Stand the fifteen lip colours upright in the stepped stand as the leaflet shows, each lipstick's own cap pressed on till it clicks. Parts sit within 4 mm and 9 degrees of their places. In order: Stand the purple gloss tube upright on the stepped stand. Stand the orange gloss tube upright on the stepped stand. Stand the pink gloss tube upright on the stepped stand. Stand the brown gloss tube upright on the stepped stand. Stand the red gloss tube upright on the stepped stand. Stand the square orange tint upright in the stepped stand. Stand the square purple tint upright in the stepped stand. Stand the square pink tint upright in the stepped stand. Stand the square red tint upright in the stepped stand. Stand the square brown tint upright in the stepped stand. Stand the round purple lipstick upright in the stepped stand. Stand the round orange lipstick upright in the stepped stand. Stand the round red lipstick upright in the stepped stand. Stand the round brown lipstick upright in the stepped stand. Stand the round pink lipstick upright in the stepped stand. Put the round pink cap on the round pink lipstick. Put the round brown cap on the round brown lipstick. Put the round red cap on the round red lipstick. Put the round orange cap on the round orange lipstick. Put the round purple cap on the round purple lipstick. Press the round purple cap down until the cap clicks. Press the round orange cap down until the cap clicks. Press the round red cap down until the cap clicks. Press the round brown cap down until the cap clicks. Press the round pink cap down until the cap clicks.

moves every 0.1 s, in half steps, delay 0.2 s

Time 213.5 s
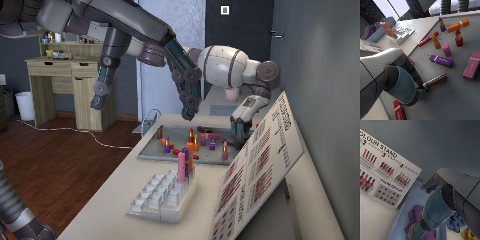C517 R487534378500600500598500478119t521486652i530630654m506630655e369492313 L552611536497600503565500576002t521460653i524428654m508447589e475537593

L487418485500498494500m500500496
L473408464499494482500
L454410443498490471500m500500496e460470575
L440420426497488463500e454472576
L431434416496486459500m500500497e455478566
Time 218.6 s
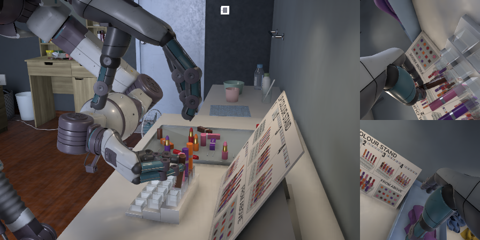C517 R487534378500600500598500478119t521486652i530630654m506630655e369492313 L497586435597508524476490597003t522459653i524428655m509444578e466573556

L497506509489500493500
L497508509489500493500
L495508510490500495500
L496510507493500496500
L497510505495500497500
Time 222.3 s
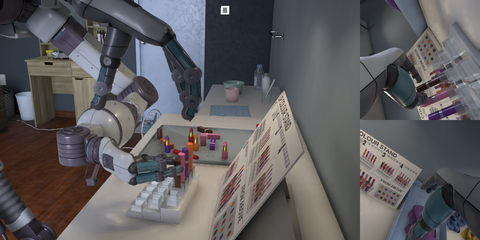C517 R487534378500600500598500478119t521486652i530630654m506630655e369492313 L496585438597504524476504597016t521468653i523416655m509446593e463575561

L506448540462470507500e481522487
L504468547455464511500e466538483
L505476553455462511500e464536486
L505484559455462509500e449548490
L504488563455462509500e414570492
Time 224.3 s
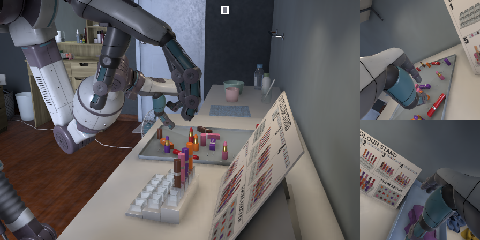C517 R487534378500600500598500478119t521486652i530630654m506630655e369492313 L499582507525594523418533454016t521468653i523416655m509446593e401609550

L504558555457462511500e449510457
L503566545465468508500e448506465
L501576533475478506500e446506479
L501566518487488504500e454504493
L500552506e467502501
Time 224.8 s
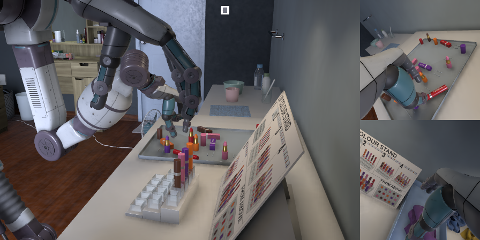C517 R487534378500600500598500478119t521486652i530630654m506630655e369492313 L499597520513599493435503424016t521468653i523416655m509446593e388612541

L500530500
hold
hold
hold
hold
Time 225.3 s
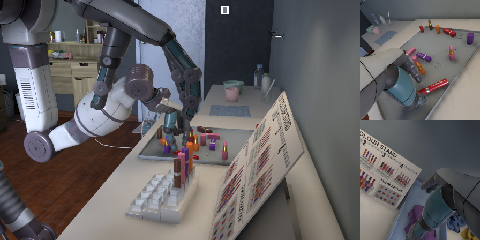C517 R487534378500600500598500478119t521486652i530630654m506630655e369492313 L499606521513599490438500422016t521468653i523416655m509446593e383612541

L498504501
L500510500
L500512500
L500512500499500498500
L500512500
L500512500
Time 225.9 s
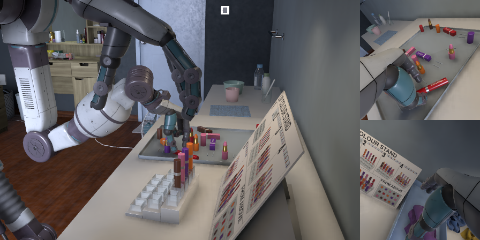C517 R487534378500600500598500478119t521486652i530630654m506630655e369492313 L499608521513599490438500422016t521468653i523416655m509446593e382612541

L500510500
L500512500
L500512500
hold
hold
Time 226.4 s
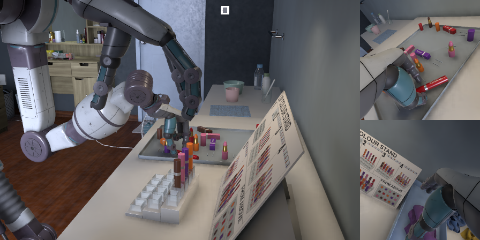C517 R487534378500600500598500478119t521486652i530630654m506630655e369492313 L499611521513599490438500422016t521468653i523416655m509446593e380612541

L500500500
hold
Lt500500501
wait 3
Lt500497500i500504500
Lt500494500i500506500
Lt500493500i501506500
Lt500493500i501507500
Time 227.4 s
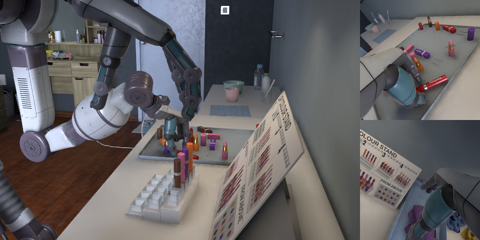C517 R487534378500600500598500478119t521486652i530630654m506630655e369492313 L499611521513599489438500422014t521467654i523418655m509446593e380612541

Lt500493499i501508499
Lt500493499i501508499
Lt500494499i501509499
Lt500499499i500504499
Lt501496499i501507498m500500498
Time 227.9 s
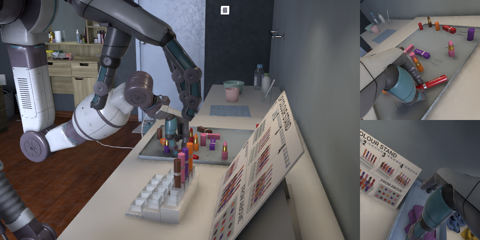C517 R487534378500600500598500478119t521486652i530630654m506630655e369492313 L499611521514599489437500422003t521458654i524424656m509446593e380612541

Lt501492497i502510496m500501496
L500496500t501490497i502511496
L500482500m500500496
L499462498t501493498i501508498m500500496
L498436492502502499500t501496499i500505499m500500496
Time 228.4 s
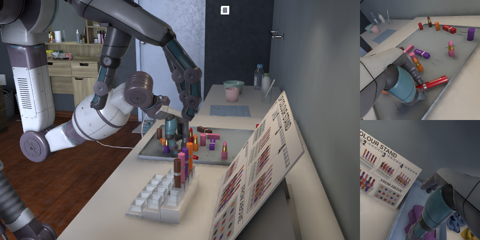C517 R487534378500600500598500478119t521486652i530630654m506630655e369492313 L499611521513599490437500422001t521457653i525426655m509447589e380612541

L495424483506510498500m500500496
L489432462515528494500t501495499e533498526
L483450443524542489500t501494498i501507498m500499497e515496550
L479466431529548485500t501492498i501508498m500499497e505494557
L477474423529548485500t501491498i501509498m500499497e501494554
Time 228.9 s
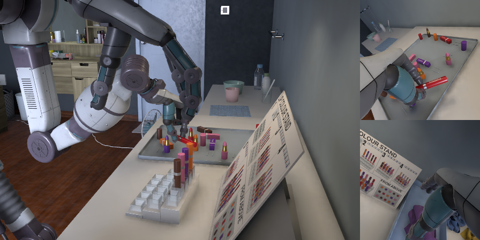C517 R487535378500600500598500478119t521486652i530630654m506630655e369492313 L498595516516599495428508431002t521458653i524426655m509446584e388612544

L474480418531546485500m500499497e506494548
L472480412532544482500t502490498i502510497e514494540
L472480406535542479500t502490497e522494531
L471480402535542479500m500500499e527494519
L468478401537540478500i501509497e533494507
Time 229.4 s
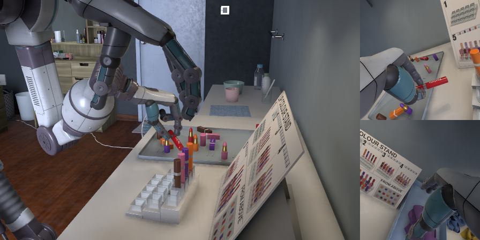C517 R487534378500600500598500478119t521486652i530630654m506630655e369492313 L492588496532594514411535471002t521458653i524427655m509444580e391610555

L466480401539538478500e535494500
L468480401541536477500e540494494
L470482405541534475500e541494490
L471484409541532475500e542494487
L472486412543530475500e542494487
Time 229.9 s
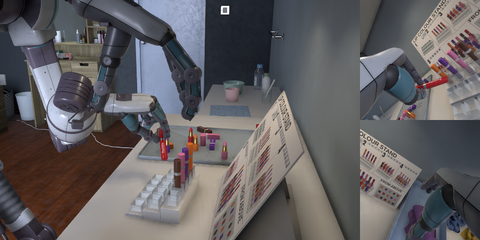C517 R487534378500600500598500478119t521486652i530630654m506630655e369492313 L485581471557576531418555517002t521458653i524426655m509444579e401609555

L476486420544528472500e543490491
L478490425543526470500e543490496
L482494432543526470500e546488501
L487498437543524470500e549486504
L497504442545522470500e553482509
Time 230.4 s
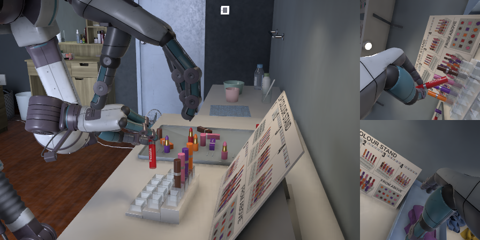C517 R487534378500600500598500478119t521486652i530630654m506630655e369492313 L479576451581545538441557557002t521458653i524426655m509444579e412606552

L514514448541520471500e553480509
L541528456528514481500e547482505
L559538466514508492500e539486497
L554532478e528490496
L536524487500502500500e516494497
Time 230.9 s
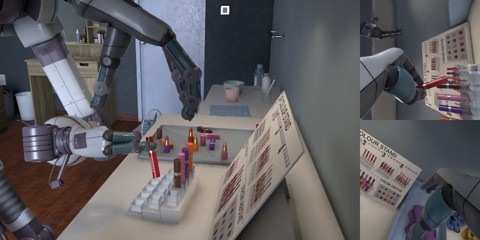C517 R487534378500600500598500478119t521486652i530630654m506630655e369492313 L484579438593513534464545582002t521458653i524426655m509444579e424602552

L517510495i501509497
L506502498t502494498i501506498
Lt502495499i501504499m500500502
Lm500500503
L500502500t501495499m500501503
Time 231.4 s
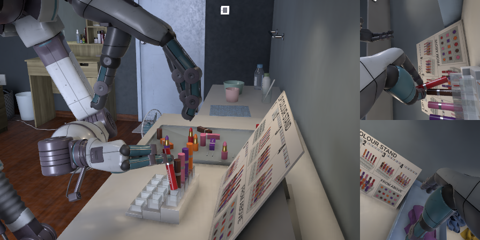C517 R487534378500600500598500478119t521486652i530630654m506630655e369492313 L490583435593512533465544582002t521458653i524426655m509444579e426602552

L500506500496502501500m500501503
L498508501
L500508500
L499508502498500501500
L497506505
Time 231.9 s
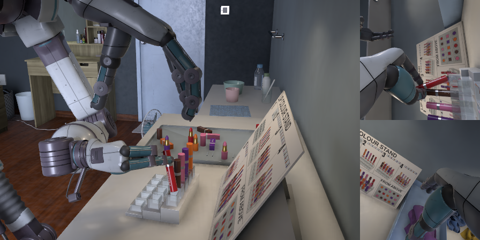C517 R487534378500600500598500478119t521486652i530630654m506630655e369492313 L490584435594513532465546582002t522458653i524426655m509446583e425602553

L496504507
L495502510
L495504510502500501500
L499502502507500504500
L504500493512500507500
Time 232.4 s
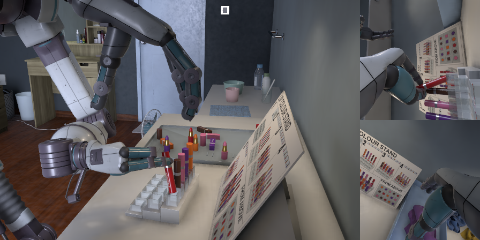C517 R487534378500600500598500478119t521486652i530630654m506630655e369492313 L489585437594514532465546582002t522458653i524426655m509446583e424602555

L507500488515500508500
L505500488515500508500
L505500490515500508500
L505498490515500508500
L507500489515500508500
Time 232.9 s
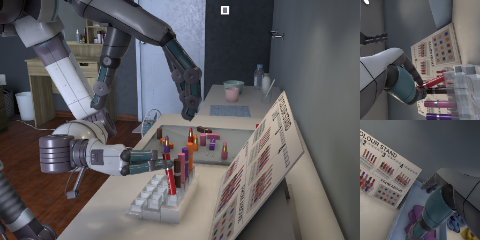C517 R487534378500600500598500478119t521486652i530630654m506630655e369492313 L490585435593516534463534586002t522458653i524426655m509446583e426602551

L507500488513500509500e514496483
L505502490513500509500
L505502490512500507500
L505504490511500507500
L505504490511500507500
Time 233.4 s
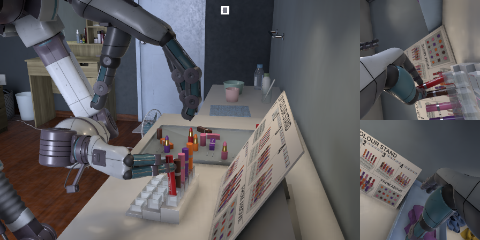C517 R487534378500600500598500478119t521486652i530630654m506630655e369492313 L491586433592517536461520590002t522458653i524426655m509446583e428601547

L505504490510500505500
L505506490510500505500
L504508493508500506500
L501510496
L499510498502500501500
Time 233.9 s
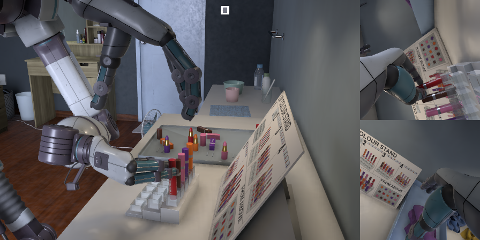C517 R487534378500600500598500478119t521486652i530630654m506630655e369492313 L493587430591519538460509591002t522458653i524426655m509446583e429601543

L499512498502500501500
L501508498502500501500
L502504499
hold
hold
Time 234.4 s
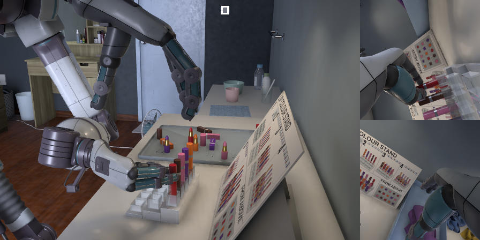C517 R487534378500600500598500478119t521486652i530630654m506630655e369492313 L493590429590519538460506591002t522458653i524426655m509446583e429601543

R500502500 Lt500496499
R500514500 Lt500498499i500502499
R500530500 Lt500501500i500499500
R500552500 L499502498
R500568500 Li500499500
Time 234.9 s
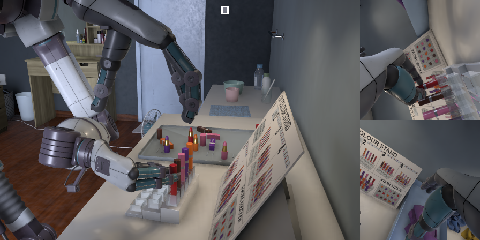C517 R487537378500600500598500478119t521486652i530630654m506630655e369492313 L493590430590519538460506591003t522459653i524425655m509446583e429601543

R500582500 Lt500501500i500499500
R500584500 Lt500502500i500498500
R500574500 Lt500505500i499495500m500500501
R498556501 L501502502t500508500i499492500m500500503
R500530500
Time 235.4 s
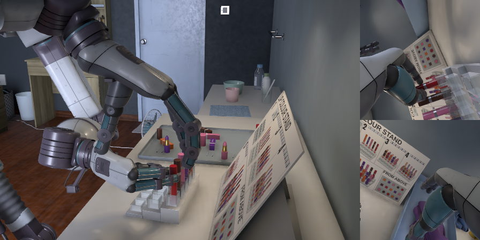C517 R487557378499600500598501478119t521486652i530630654m506630655e369498313 L493590429590519538460506591007t522461653i524422655m509446584e429601543

L500498500m500500503
R500500500 L500484500m500500503
L500466500i500500499e513496494
L501444502m500500503e520492490
L503428510m500500503e522490489
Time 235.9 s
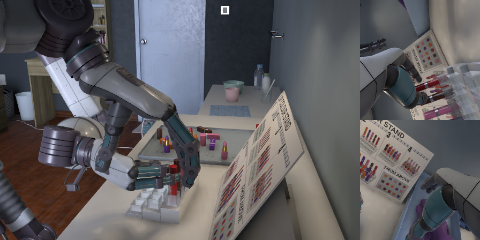C517 R486561378500600500598500478119t521486652i530630654m506630655e368499313 L493587430590519538460506591016t522468653i523416655m509446588e430601542

L510428539i499500500e522488517
L516438568m500500503e519486551
L520452588e517484572
L522460589e513482578
L518470576e510484568
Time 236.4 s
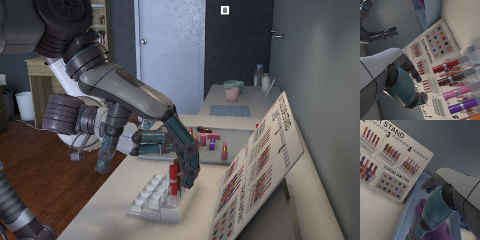C517 R486561378500600500598500478119t521486652i530630654m506630655e368499313 L496570441590519538460506592017t521468653i523416655m509446592e435597550

L514476554
L507488529
hold
hold
hold
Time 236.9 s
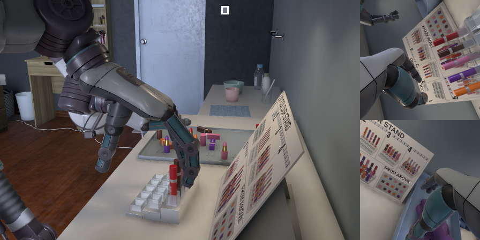C517 R486561378500600500598500478119t521486652i530630654m506630655e368499313 L499565454590519538460506592017t521468653i523416655m509446593e437595561

hold
R494494508
R484488517e498488499
R473480529
R467474537
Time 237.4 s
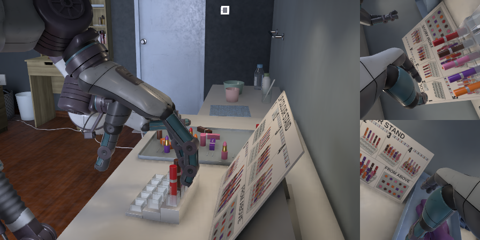C517 R485559380500600500598500478119t521486652i530630654m506630655e368498313 L499565454590519538460506591017t521468653i523416655m509446593e437595561

R467476537
R476480530
R486488517
hold
hold
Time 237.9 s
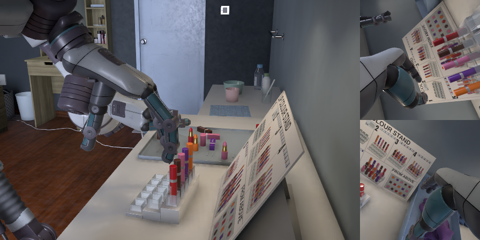C517 R478554388500600500598500478119t521486652i530630654m506630655e368497313 L499565454590519538460506591017t521468653i523416655m509446593e437595561

hold
L502498501490498509500
L503496503480496516500
L508496506470494524500
L512498513462490528500e481510485
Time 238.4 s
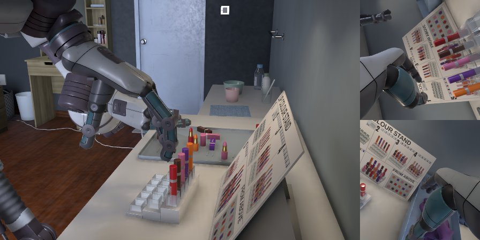C517 R478554387500600500598500478119t521486652i530630654m506630655e368497313 L499565454588527538458510590017t521468653i523416655m509446593e435596559

L522498525457486532500
L530502537455484532500
L536506550455484530500
L539508559454482528500
L538512570454480528500e464510527
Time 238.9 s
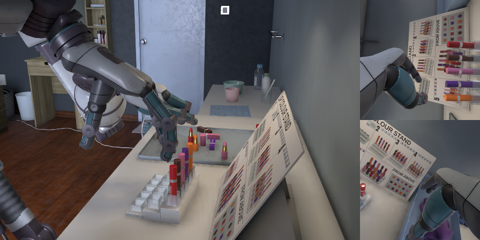C517 R478554387500600500598500478119t521486652i530630654m506630655e368497313 L505567461572563531442528577017t522468653i523416655m509446593e429599558

L536520579456478528500e458510535
L529524591456476526500e448510543
L521526600455476524500
L512530611456474521500
L506534617458472521500
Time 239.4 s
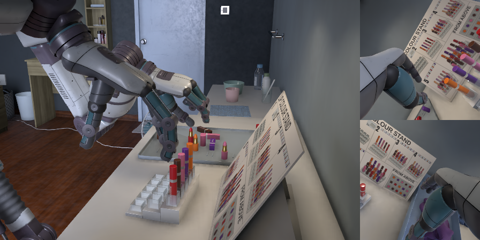C517 R478554387500600500598500478119t521486652i530630654m506630655e368497313 L512573482548587511421538549017t522468653i523416655m509446593e416602567

L497538622458472521500
L488538622460472518500
L478538621461470518500
L471538619461470518500
L461538614459470516500
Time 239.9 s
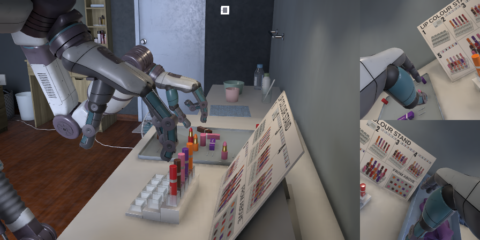C517 R478554387500600500598500478119t521486652i530630654m506630655e368497313 L509583512532594486407534513017t522468653i523416655m509446593e390603580

L451538609458468514500
L442538599458466514500
L436536586458466514500
L436538571458466514500
L439542556458468513500e386480467
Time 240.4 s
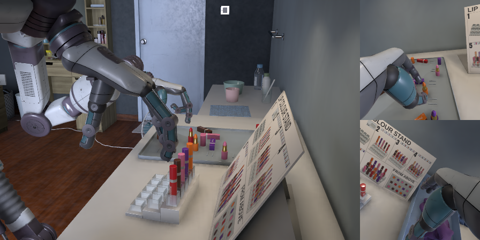C517 R478554388500600500598500478119t521486652i530630654m506630655e368497313 L496592538527587458405517475017t522468653i523416655m509446593e356601579

L455548538466472510500e405472489
L471554523475480507500e431470508
L486550510487490504500e459474523
L495542504494496502500e477484520
L500522500e492494507
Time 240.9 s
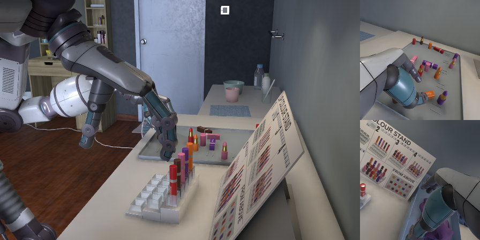C517 R478554387500600500598500478119t521486652i530630654m506630655e368496313 L485603546531575441412500453017t522468653i523416655m509446593e335595578

Le498500499
hold
hold
hold
L500504500
L499510498
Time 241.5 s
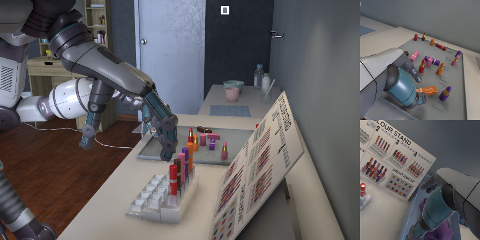C517 R478554387500600500598500478119t521486652i530630654m506630655e368497313 L485606546531575441412500453017t522468653i523416655m509446593e334594579

L499512498
L500512500
L500512500
L498512501
L500512500
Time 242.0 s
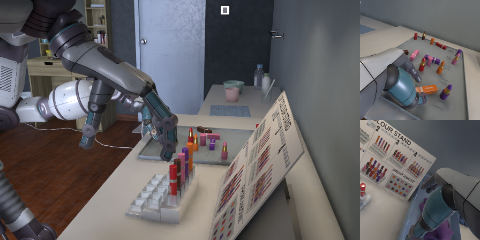C517 R478554387500600500598500478119t521486652i530630654m506630655e368497313 L485609546531575441412500453017t522468653i523416655m509446593e333594578

L500512500
L500512500
hold
L500500500
Lt499501500
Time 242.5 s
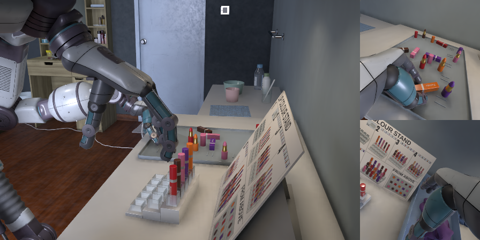C517 R478554387500600500598500478119t521486652i530630654m506630655e368497313 L485611546531575441412500453016t522468653i523416655m509446593e332594577

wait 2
Lt499501500
hold
Lt499500500
Lt499496500i500503500
Lt499495500i500504500
Lt500495500i501504500
Lt500495500i501504500
Lt500496500i501504500
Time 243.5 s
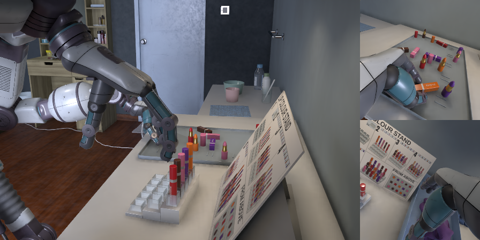C517 R478554387500600500598500478119t521486652i530630654m506630655e368497313 L485611546531575441412499453011t522464653i523419655m509446593e332594577

Lt499496500i500504500
Lt499495500i500504500
Lt499495500i500504500
Lt500499500i500501500
Lt500494498i501505498m500500499
Lt501490496i502510496m500501496
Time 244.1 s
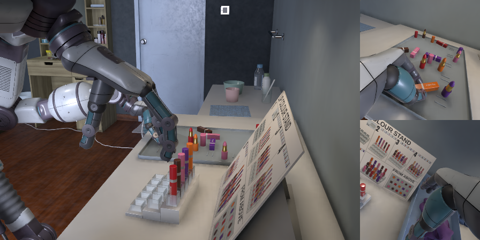C517 R478554387500600500598500478119t521486652i530630654m506630655e368497313 L485611546531575441412500453004t522460654i524424655m509446593e332594577

Lt500492497i501507498
L500490500t500495498i501505499m500500496
L500474500m500500496
L505450496501502498500m500500496
L510430493503504497500m500500496
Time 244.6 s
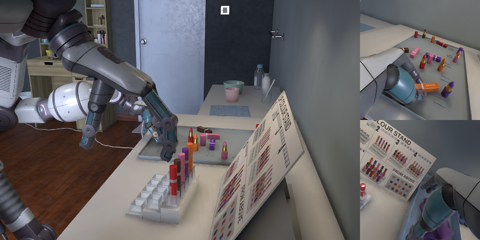C517 R478554387500600500598500478119t521486652i530630654m506630655e368497313 L485609546531575441412500453003t521459653i524425655m509446588e333594578

L523428479509514489500
L539446461518528478500t501494499m500500496
L543466448526538469500t501493499i500507498m500500496
L539478442529540464500t502491498i501509497
L531484436528540462500t501490497i501510497m500499498
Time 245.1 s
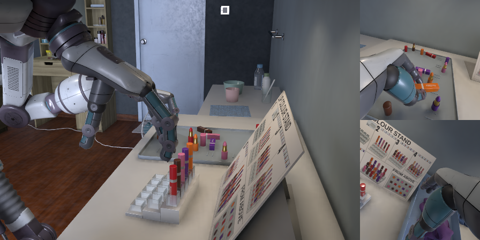C517 R478554387500600500598500478119t521486652i530630654m506630655e368497313 L492595539532577445406518470003t521459653i524425655m509446582e344594588

L523486430528538462500t502489497i502511497m500498498
L515486425528536462500t502487496i502512496
L507488419528536462500
L500488415528536460500i502513496
L495488412530534460500
